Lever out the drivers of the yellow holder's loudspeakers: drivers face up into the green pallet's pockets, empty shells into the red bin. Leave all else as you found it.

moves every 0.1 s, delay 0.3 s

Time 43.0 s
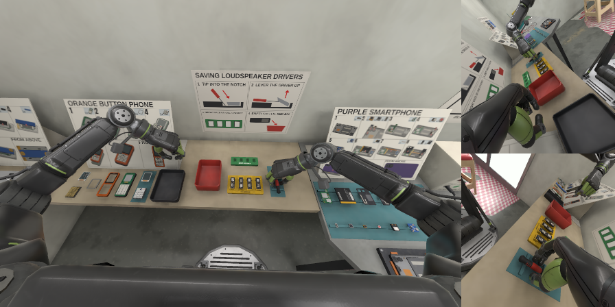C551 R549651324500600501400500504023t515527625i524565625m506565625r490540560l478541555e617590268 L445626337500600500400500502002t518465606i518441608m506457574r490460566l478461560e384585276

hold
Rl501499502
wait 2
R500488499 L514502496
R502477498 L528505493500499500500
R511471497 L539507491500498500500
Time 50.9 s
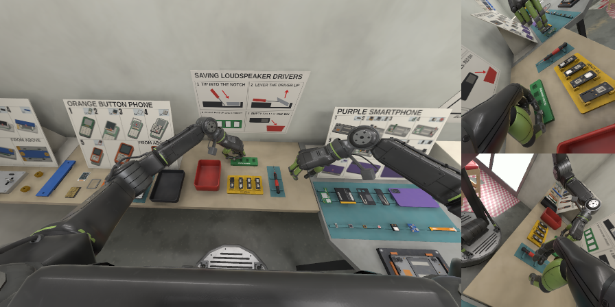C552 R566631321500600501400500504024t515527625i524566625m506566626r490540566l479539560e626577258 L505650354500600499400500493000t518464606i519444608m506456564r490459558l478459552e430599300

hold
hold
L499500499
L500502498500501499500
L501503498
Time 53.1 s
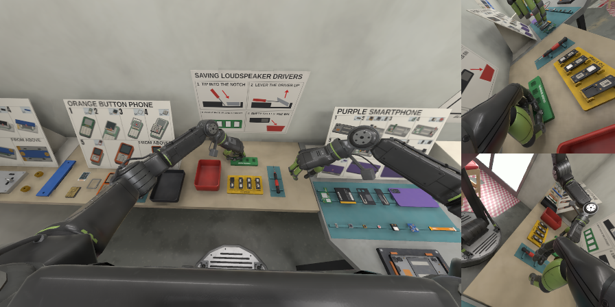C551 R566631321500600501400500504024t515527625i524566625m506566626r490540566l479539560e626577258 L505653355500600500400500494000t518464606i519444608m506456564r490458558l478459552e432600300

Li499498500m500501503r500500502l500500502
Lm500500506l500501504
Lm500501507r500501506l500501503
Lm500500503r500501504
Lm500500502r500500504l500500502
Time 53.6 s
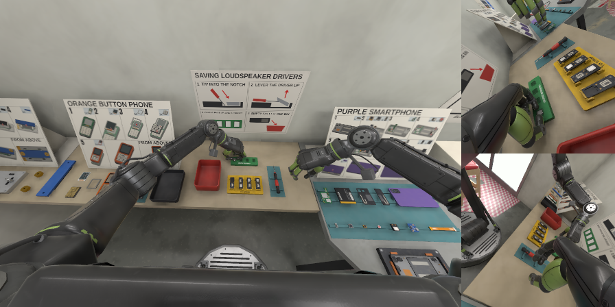C551 R566631321500600501400500504024t515527625i524566625m506566626r490540566l479539560e626577258 L505653355500600500400500494004t518467606i518440608m506456566r490459559l478459553e432600300

Lm500500502r500500502
L500492497r500500502
L500483494t500499500i500501500m500500503r500500502l501501503
L501483482t500498499i500502499m500500501r500500501l501501502
L503491466t500496499i501504499m500500498r500499498l501500499
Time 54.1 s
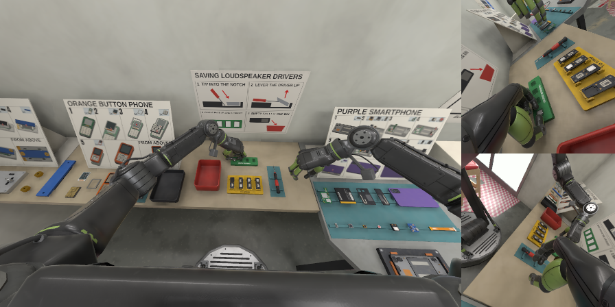C551 R566631321500600501400500504024t515527625i524566625m506566626r490540566l479539560e626577258 L505653355500600500400500494004t518467606i518439608m506457572r490460565l478460557e432600300

L505498456t500499500i500501500m500499500r500500499l501500500
L505500454t500498499i500502499m500500499r500500498l500500499
L505500455499501500500t500501500i500501500m500500502r500500501l500500501
L505500455t500501501i500499501l500500501
L504502462r500500502
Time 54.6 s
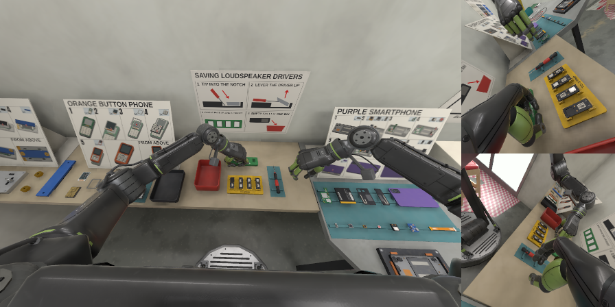C551 R566631321500600501400500504024t515527625i524566625m506566626r490540566l479539560e626577258 L507648340500600501400500494000t518464606i518441607m507457573r490460565l479461558e424603296

L503506472
L501506483
L500502493
hold
hold
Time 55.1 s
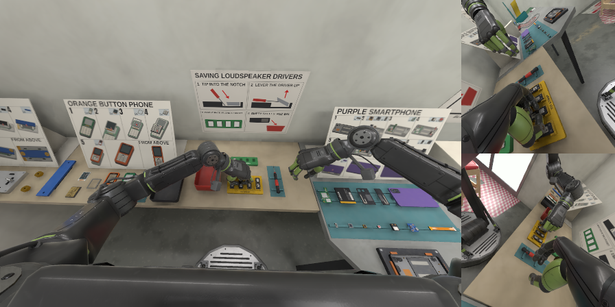C551 R566631321500600501400500504024t515527625i524566625m506566626r490540566l479539560e626577259 L509650321500600500400500494001t518465606i518441608m507457574r490460566l479461559e418608289

hold
L500501501
L501502502
L502502502
L502502502
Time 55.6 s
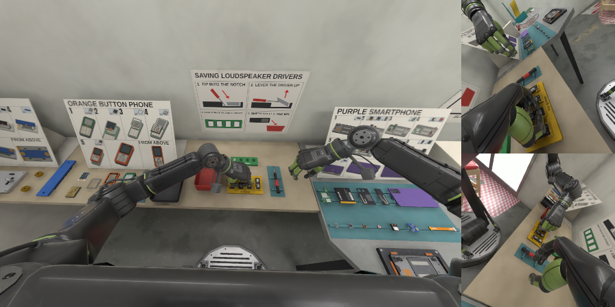C551 R566631321500600501400500504024t515527625i524566625m506566626r490540566l479539560e626577259 L510650321500600500400500494001t518465606i518441608m507457574r490460566l479461559e418609288

L500502501
L499501500
L498501499
L499499499
hold
hold
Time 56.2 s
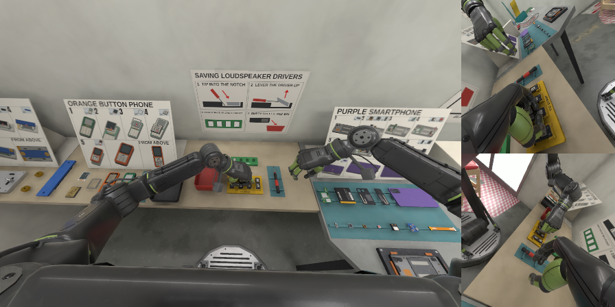C551 R566631321500600501400500504024t515527625i524566625m506566626r490540566l479539560e626577259 L511652322500600500400500494001t518465606i519441607m507457574r490460566l479461559e420609289

hold
hold
Li499500501
Lt500495500i500505500
hold
Lt500501500i501505500
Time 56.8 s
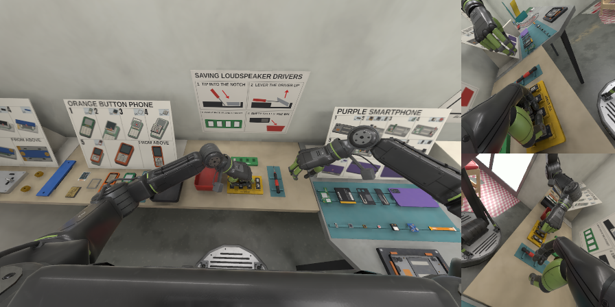C551 R566631321500600501400500504024t515527625i524566625m506566626r490540566l479539560e626577259 L511651322500600500400500494001t518465606i518441608m507457574r490460566l479461559e420609289

Lt500499498i500502499r500500499
Lt501496497i501503498m500500497r500500497l500500498
Lt500495497
Li500503498m500500497r500500497l501500497
Lm500500497r500500497
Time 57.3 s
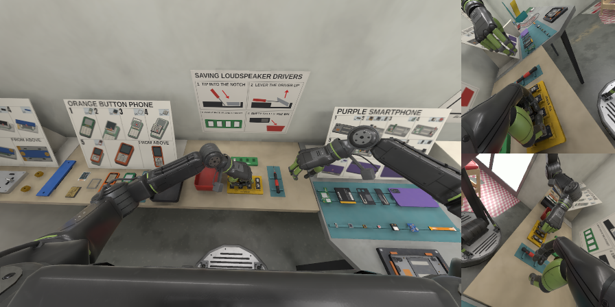C551 R566631321500600501400500504024t515527625i524566625m506566626r490540566l479539560e626577259 L511651322500600500400500494000t518465607i519444608m507457574r490460566l479461559e420609289

Lt500496498m500500497r500500497l501499498
Li501504498m500500497r500500497l500500498
hold
L499498499m500500497r500499498l500499498
L499497499
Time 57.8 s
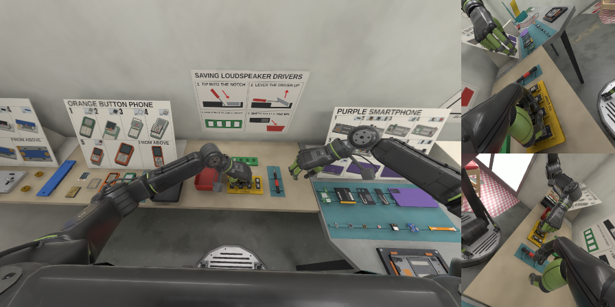C551 R566631321500600501400500504024t515527625i524566625m506566626r490540566l479539560e626577259 L511651322500600500400500494000t518464606i519444608m507457569r490460561l479460556e420609289

L499494503
L500489513m500499499r499499499l500499499
L501488526
L502494540
L502499549
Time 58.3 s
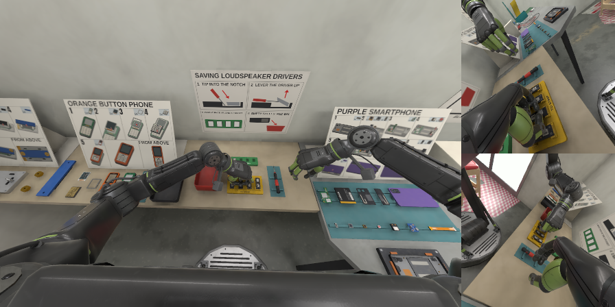C551 R566631321500600501400500504024t515527625i524566625m506566626r490540566l479539560e626577259 L511650323500600500400500494000t518464606i519444608m507457565r490459559l479459553e420609289

L502499553501500500500
L501501547
L500508534
L499511521
L499506509
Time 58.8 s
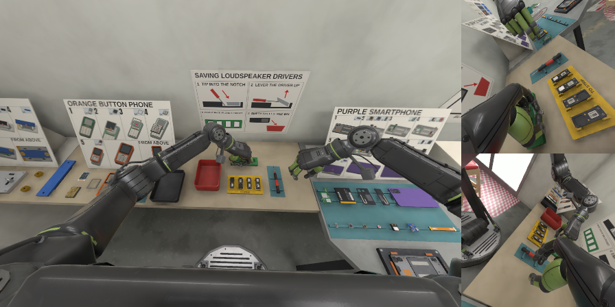C551 R566631321500600501400500504024t515527625i524566625m506566626r490540566l479539560e626577258 L512648347500600499400500495000t518464606i519444608m507456565r490458558l478458552e430602298

hold
hold
L499499498501499500500
hold
hold
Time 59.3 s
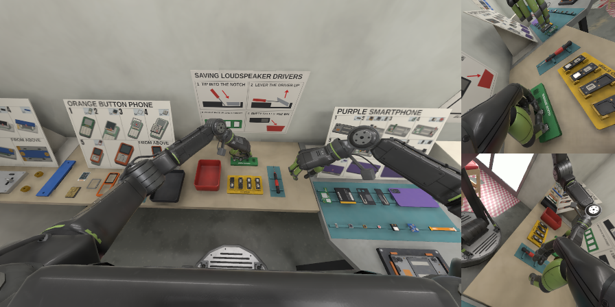C551 R566631321500600501400500504024t515527625i524566625m506566626r490540566l479539560e626577258 L512652355500600500400500495000t518464606i519444608m507456565r490458558l478458552e438600301

L500499500
L500501500
L500501500
L500501499
L500500499
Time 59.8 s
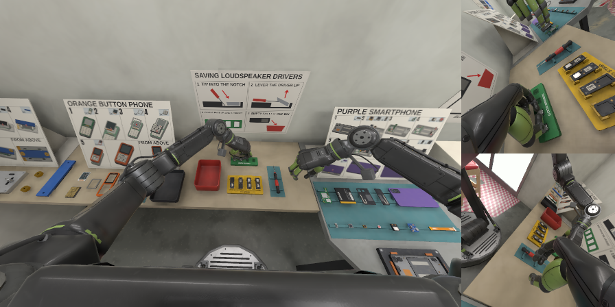C551 R566631321500600501400500504024t515527625i524566625m506566626r490540566l479539560e626577258 L513652355500600500400500494000t518464606i519444608m507456565r490458558l478458552e438600301

L499501499
hold
L499499499
hold
hold
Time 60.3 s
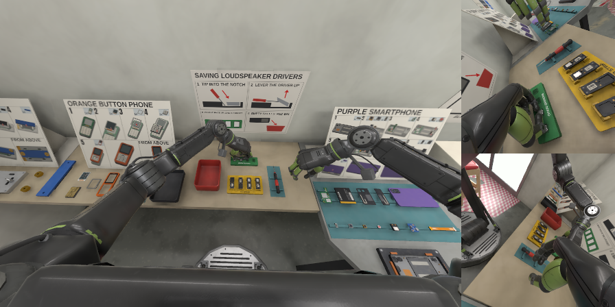C551 R566631321500600501400500504024t515527625i524566625m506566626r490540566l479539560e626577258 L513653355500600500400500494000t518464606i519444608m507456565r490458558l478458552e439600301

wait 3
Lt500496499i500503499
Lt500499499i500501499
Lt500501500i500499500
Lt500503500i500497500
Lt500503500
hold
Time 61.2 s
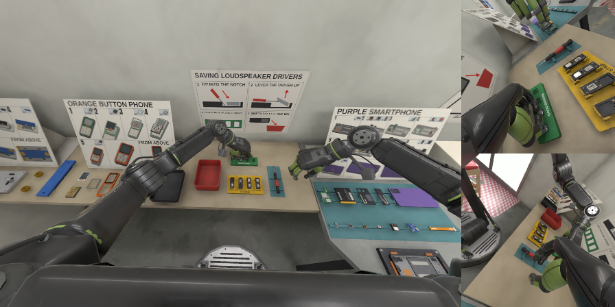C551 R566631321500600501400500504024t515527625i524566625m506566626r490540566l479539560e626577258 L513653355500600500400500494000t518464606i519444608m507456565r490458558l478458552e439600301

Lt500500501i500498500m500501503r500500502l500501502
Lt500499500m500501506l500500503
Ll500502505
Lm500500503r500500502l501502503
Li499499500m500500503l501501503
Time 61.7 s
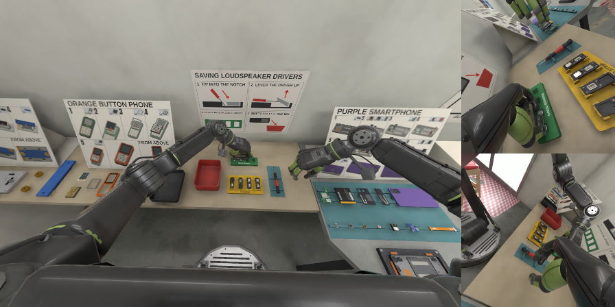C551 R566631321500600501400500504024t515527625i524566625m506566626r490540566l479539560e626577258 L513653355500600500400500494004t517467606i519440608m507456567r490458559l478459553e439600301

L499498499t500501500r500500502
L500490495m499500502r500500502
L501481489t500499500i500502500m499500502r500501504l500500502
L504484475500501500500t500498499i500502499m500500501r500501503l500500501
L507494460499501500500t500498500i500502500r500501502
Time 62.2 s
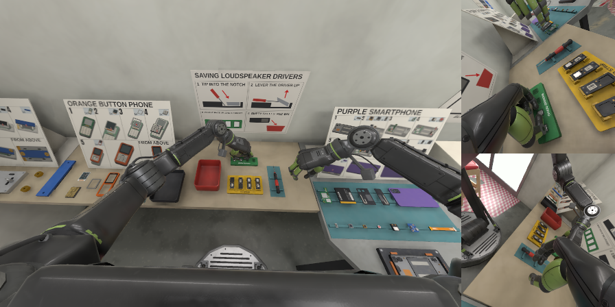C551 R566631321500600501400500504024t515527625i524566625m506566626r490540566l479539560e626577258 L513653355500600500400500494004t517467606i518439608m507457573r490458562l479461558e439600301

L509500453i500502499
L509500452t501497499i501503499m500500498r500500497l501500498
L507503460t500501500i500501500m500499501r500500501l501500500
L505506471t500501501i500499501
L503505484r500500502
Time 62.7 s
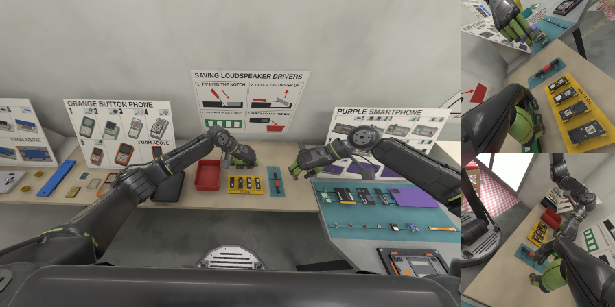C551 R566631321500600501400500504024t515527625i524566625m506566626r490540566l479539560e626577258 L516648338500600501400500494001t518465606i518441607m507457573r490460565l478461559e431604297

L501501494
hold
L499499499
hold
L499500500
L500502501
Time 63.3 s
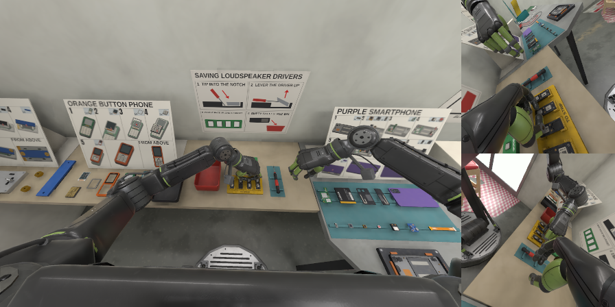C551 R566631321500600501400500504024t515527625i524566625m506566626r490540566l479539560e626577259 L519650327500600500400500494002t518465607i519441608m507456574r490460566l479461559e428608293

L501503501500499499500
L501502501
L500501501
L499501500500500500500
hold
L499499499
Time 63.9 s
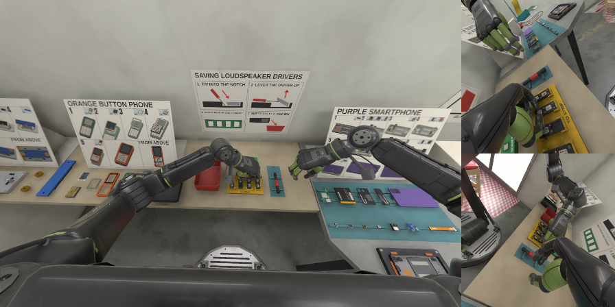C551 R566631321500600501400500504024t515527625i524566625m506566626r490540566l479539560e626577259 L519651328500600500400500493002t518465607i519441608m507456574r490460566l479461559e429609292

hold
hold
Li499500500
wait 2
Lt500496499i501504500
Lt500495500i501505500
Lt500496500i501505500
Lt500500499i500501499
Lt500498497i500503497m500500497r500500497l500500498
hold
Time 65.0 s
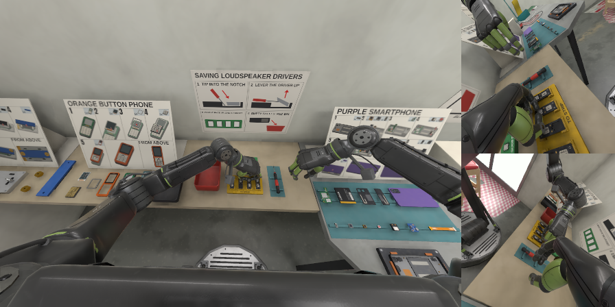C551 R566631321500600501400500504024t515527625i524566625m506566626r490540566l479539560e626577259 L519651328500600500400500493000t518463607i519443608m507456574r490460566l479461559e429609293

Lt501496498i501504498m500500497r500500497l500500497
L498500499m500500497r500500497
Lm500500497r500500497l501500498
L499500499m500500497r500500497l501499498
hold
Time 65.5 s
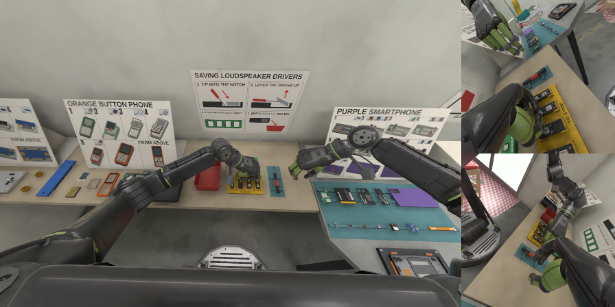C551 R566631321500600501400500504024t515527625i524566625m506566626r490540566l479539560e626577259 L519651328500600500400500493000t518464606i519443608m507456571r490460563l479460557e429609293

Lm500500497r500499498l500500498
hold
Lm500500497l500499498
Lr499499499
L499499499
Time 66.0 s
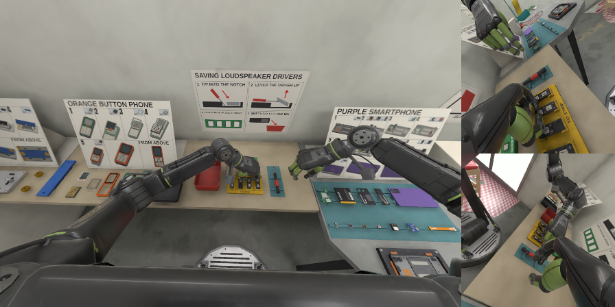C551 R566631321500600501400500504024t515527625i524566625m506566626r490540566l479539560e626577259 L519651328500600500400500493000t518464606i519443608m507456566r490460559l479460554e429609293

L499498499
L499496500
L499492506
L499488514
L500491527
L501496539
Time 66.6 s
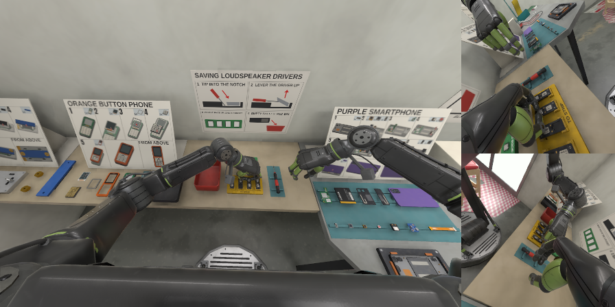C551 R566631321500600501400500504024t515527625i524566625m506566626r490540566l479539560e626577259 L519651328500600500400500493000t518463606i519443608m507456564r490459558l479459552e429609293

L501499544501500500500
L500500543
L499506532
L498511519501500500500
L498508508
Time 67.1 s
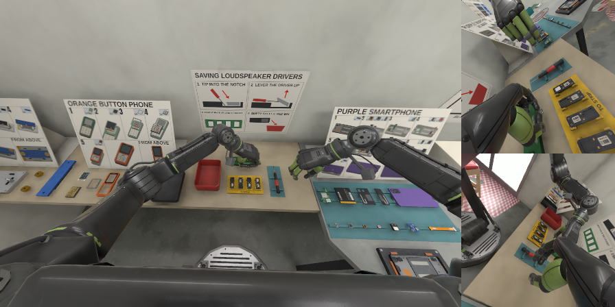C551 R566631321500600501400500504024t515527625i524566625m506566626r490540566l479539560e626577258 L520648345500600500400500494000t518464606i519443608m507456564r490459558l479459552e437603299

hold
hold
hold
L499500499
L499501499500501500500
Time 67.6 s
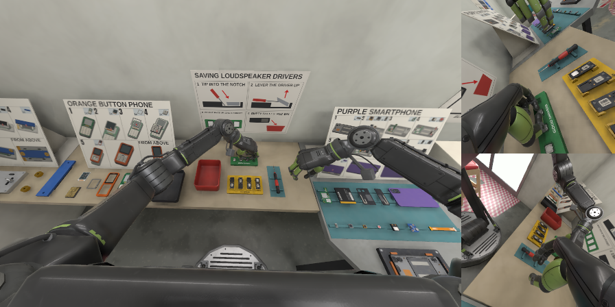C551 R566631321500600501400500504024t515527625i524566625m506566626r490540566l479539560e626577258 L520652355500600500400500494000t518464606i519443608m507456564r490459558l479459552e444599302

L500501499500502500500
L500501500
hold
L499500499
L499499499
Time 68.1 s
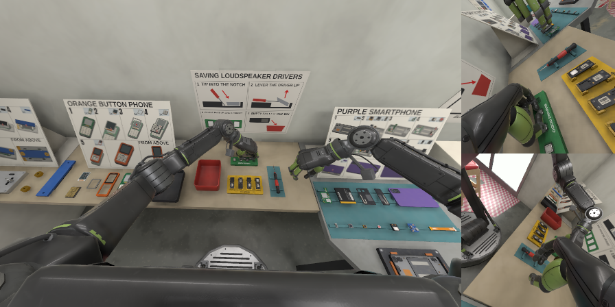C551 R566631321500600501400500504024t515527625i524566625m506566626r490540566l479539560e626577258 L520653355500600500400500496000t518464606i519443608m507456564r490459558l479459552e445599302

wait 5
Lt500498499i500502499
Lt500501500i500501500
Lt500502500i500498500
Lt500503501i500497500
Lt500502500
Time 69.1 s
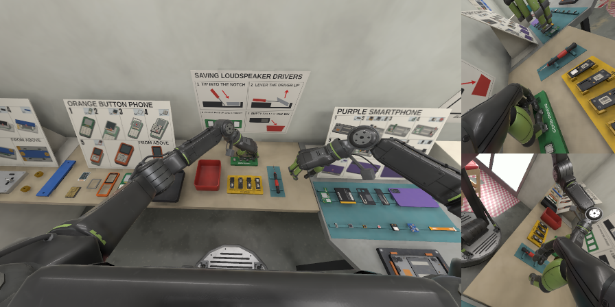C551 R566631321500600501400500504024t515527625i524566625m506566626r490540566l479539560e626577258 L520653355500600500400500496000t518464606i519443608m507456564r490459558l479459552e445599302

hold
hold
Li500499500m500501504r500500502l500501502
Li499499500m500500506r501502503l501502503
Lm500500506r501503504l501503503
Lm500500505r500502503l501502503
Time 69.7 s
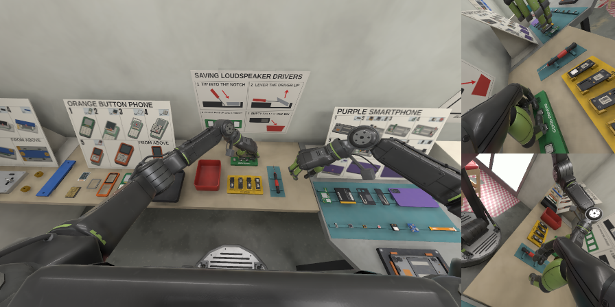C551 R566631321500600501400500504024t515527625i524566625m506566626r490540566l479539560e626577258 L520653355500600500400500496003t518466606i519440608m507456564r490459558l479459552e445599302

L500493496m500500502l500500502
L501483491m499500502r500500502l500500502
L504482480t500499499i500502499m499500502r500498503l500499503
L508491465t500496498i501504498m500500499r500498500l500499500
L511498454499499500500t500499500i500501500m500500501r500499502l500499501
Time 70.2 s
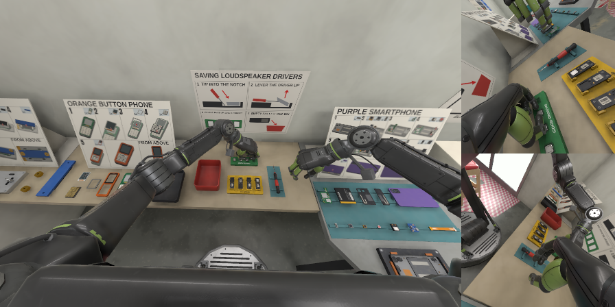C551 R566631321500600501400500504024t515527625i524566625m506566626r490540566l479539560e626577258 L520652354500600500400500496004t518467606i518439608m507457572r490461563l479462557e445599302

L512499451t500498499i500502499m500500499r500500499l500500499
L510502457t500498500m500500497r500500497l500500498
L508506467t500501500i500501500m500499501r500500501l500500501
L504506480t500502502i500499502m500500502
L501502492500499500500t500502501r500500502
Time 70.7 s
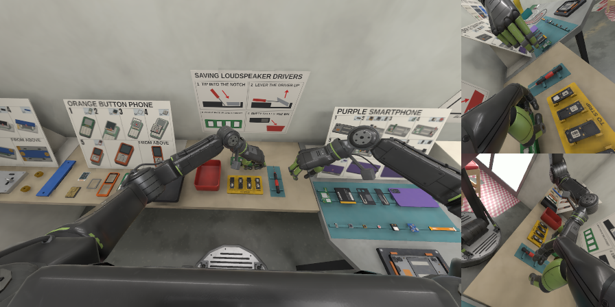C551 R566631321500600501400500504024t515527625i524566625m506566626r490540566l479539560e626577258 L524648339500600500400500494000t518464605i518441607m506457573r490460565l479461558e437605297

Lm500500502r500500501
hold
L499499499
L500500499
L501501500
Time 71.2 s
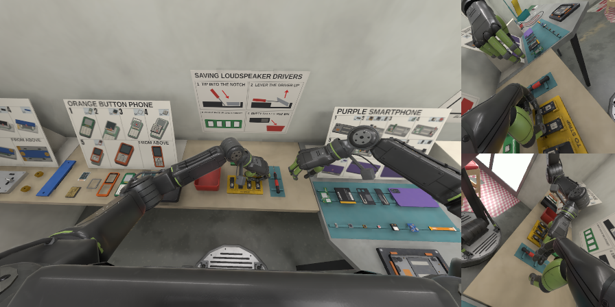C551 R566631321500600501400500504024t515527625i524566625m506566626r490540566l479539560e626577259 L527650327500600500400500493001t518465606i519441608m506457574r490460566l478461559e436609294

L502502501
L501502502
L500501501
L500500500
L500500499
L499501499
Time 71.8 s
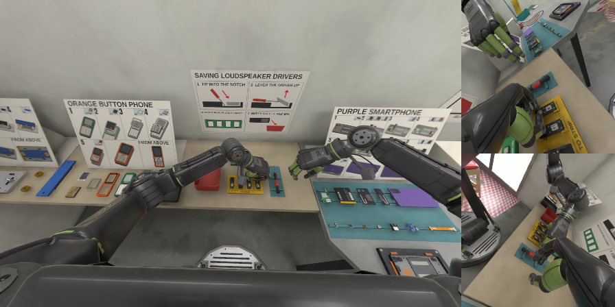C551 R566631321500600501400500504024t515527625i524566625m506566626r490540566l479539560e626577259 L528651328500600500400500493001t518465606i519441608m506457574r490460566l478461559e437609294

L499502499
L499499499
Li499499500
hold
Li499499500
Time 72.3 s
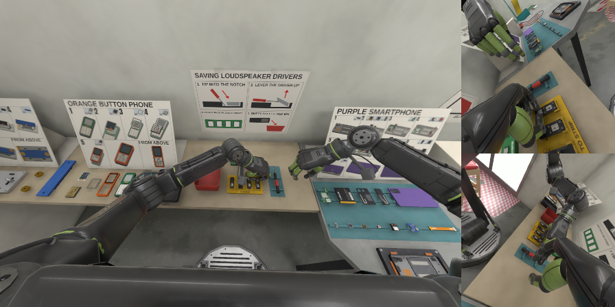C551 R566631321500600501400500504024t515527625i524566625m506566626r490540566l479539560e626577259 L529651328500600500400500493001t518465606i519442607m506457574r490460566l478461559e438609294

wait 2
Lt500495500i501504500
hold
Li501505500
Lt500501499i500501499
Lt500498498i500503498m500500497r500499498l501500498
Lt500497497r500500497
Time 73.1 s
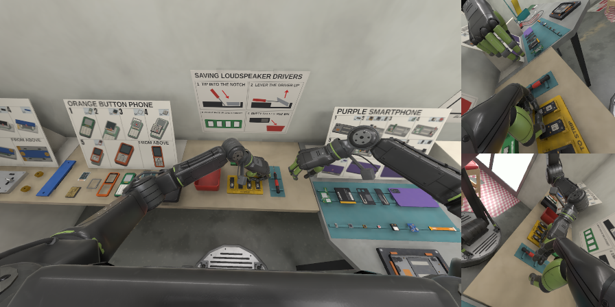C551 R566631321500600501400500504024t515527625i524566625m506566626r490540566l479539560e626577259 L528651328500600500400500493000t518463607i519443608m506457574r490460566l478461559e438609294

Li500503498m500500497l501500497
Li501504498m500500497r500500497
Lm500500497r500500497l500500498
L499500499m500500497r500500497l500500498
Lm500500497r500500497l500500498
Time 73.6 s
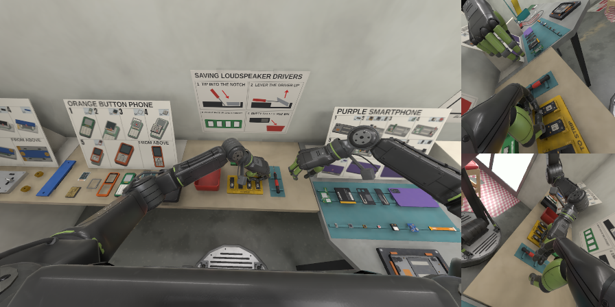C551 R566631321500600501400500504024t515527625i524566625m506566626r490540566l479539560e626577259 L528651328500600500400500493000t518464606i518443608m506457571r490460563l479461557e438609294

hold
Lm500500497r499499498l500499498
hold
hold
L499498499m500499499r500498499l500499499
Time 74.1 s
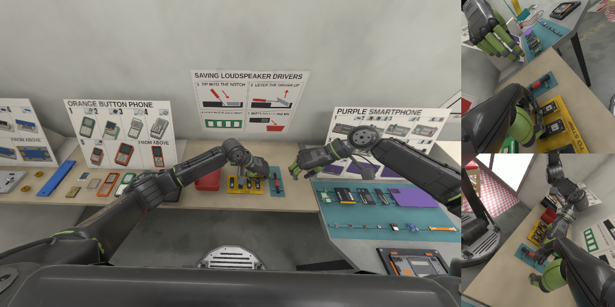C551 R566631321500600501400500504024t515527625i524566625m506566626r490540566l479539560e626577259 L528651328500600500400500493000t518464606i519443607m506456566r491460559l479460554e438609294

L499496500
L499491506500501500500
L499487515
L498491529
L498497540
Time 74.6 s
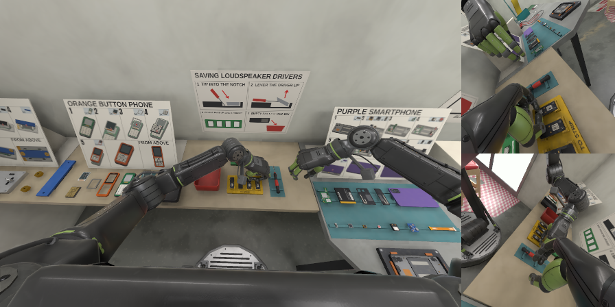C551 R566631321500600501400500504024t515527625i524566625m506566626r490540566l479539560e626577259 L528651328500600500400500493000t518464606i519443608m506456564r490458557l478459552e438609294

L497500545
L497500543
L497506531
L498510518
L498508507501501500500
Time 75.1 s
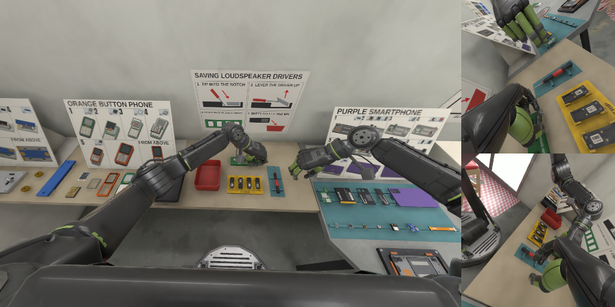C551 R566631321500600501400500504024t515527625i524566625m506566626r490540566l479539560e626577258 L528649347499600499400499495000t518464606i519443608m506456564r490458557l478459552e445602300

hold
hold
hold
hold
L499500499
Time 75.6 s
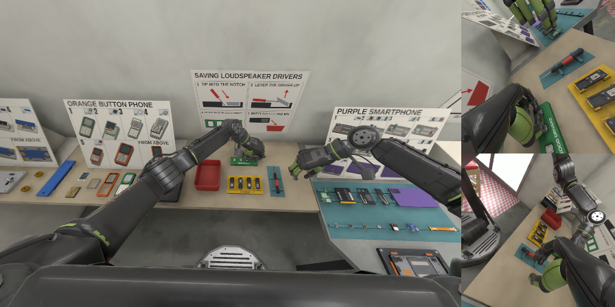C551 R565631321500600501400500504024t515527625i524566625m506566626r490540566l479539560e626577258 L528652354500600499400500496000t518464606i519443608m506455564r490458557l478459552e452598302

L499501499
L500501499
L500501499
hold
L499499499
hold
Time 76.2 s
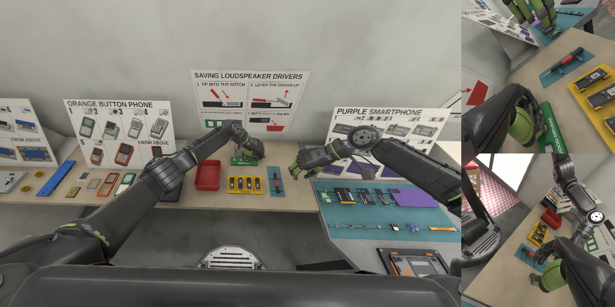C551 R566631321500600501400500504024t515527625i524566625m506566626r490540566l479539560e626577258 L528653354500600499400500496000t518464606i519443608m506455564r490458557l478459552e452598302

hold
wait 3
Lt501497499i500503499
Lt500499500i500501500
Lt500501500i500499500
Lt500503501i500497500
